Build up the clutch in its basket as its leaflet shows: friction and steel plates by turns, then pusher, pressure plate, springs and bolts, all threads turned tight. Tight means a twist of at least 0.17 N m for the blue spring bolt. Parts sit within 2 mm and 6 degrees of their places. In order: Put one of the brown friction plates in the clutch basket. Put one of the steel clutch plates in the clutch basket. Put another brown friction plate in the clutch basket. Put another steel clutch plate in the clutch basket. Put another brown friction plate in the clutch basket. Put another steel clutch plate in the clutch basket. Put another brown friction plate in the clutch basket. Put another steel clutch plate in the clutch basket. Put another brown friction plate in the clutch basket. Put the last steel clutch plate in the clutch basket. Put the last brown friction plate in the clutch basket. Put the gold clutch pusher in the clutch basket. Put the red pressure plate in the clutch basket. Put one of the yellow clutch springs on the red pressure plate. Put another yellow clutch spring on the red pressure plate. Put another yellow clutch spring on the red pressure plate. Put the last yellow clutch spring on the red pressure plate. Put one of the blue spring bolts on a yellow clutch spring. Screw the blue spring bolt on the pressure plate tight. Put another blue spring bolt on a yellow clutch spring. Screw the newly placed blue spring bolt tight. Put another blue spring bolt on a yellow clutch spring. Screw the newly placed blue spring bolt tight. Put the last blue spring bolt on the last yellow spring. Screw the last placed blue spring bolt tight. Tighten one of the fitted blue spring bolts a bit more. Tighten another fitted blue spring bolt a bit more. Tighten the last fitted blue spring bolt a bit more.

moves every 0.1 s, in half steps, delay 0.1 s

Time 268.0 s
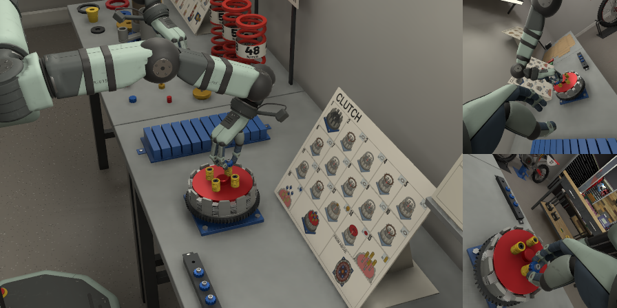C535 R494737578500600500416500446015t512526604i520554605m505554605r492535548e458666564 L459704631504596474424520562029t513482605i520440605m505440606r492466555e388623688

R497498497500606500500
R497498497499606498500t502514495i499494498m500493497r499501499
R497498497499604498500
R497498497500606500500
R497498497502606499500
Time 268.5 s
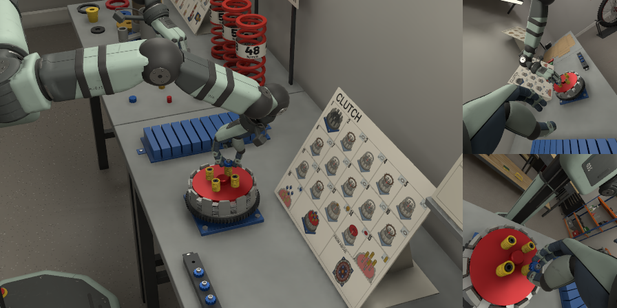C535 R494737578500600499410500543015t512526604i520554605m504554605r491536547e461658547 L459704631504596474424520562029t513482605i520440605m505440606r492466555e387623688

R495498498501606497500
R495498498499606498500
R497498497500606500500
R497498499500606500500e474456450
R496498500499606498500
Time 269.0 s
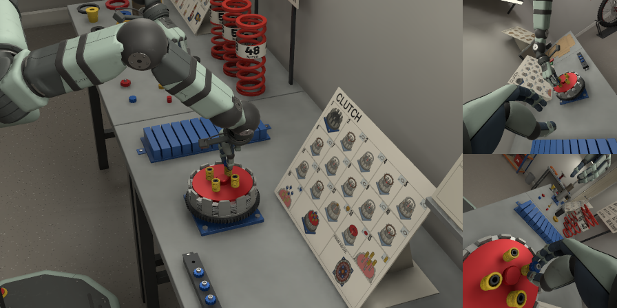C535 R494737578499600500490500599015t512527604i520554605m504554605r491536547e456641532 L459704631504596474424520562029t513482605i520440605m505440606r492466555e388623688

R495498498499606498500
R497498497499606498500
R497498499499606498500
R497498499499602498500
R497498499499594498500
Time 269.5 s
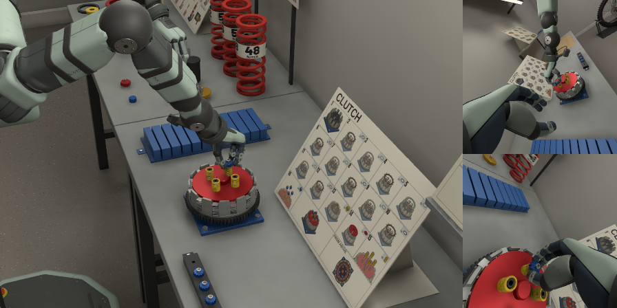C535 R493738578499600500579500561015t513527603i520555605m504554605r491536547e450631529 L459704631504596474424520562029t513482605i520440605m505440606r492466555e388623688

R497498499499590498500
R499498498499590498500
R499496498499592498500
R501496497500598500500
R501496497500606500500
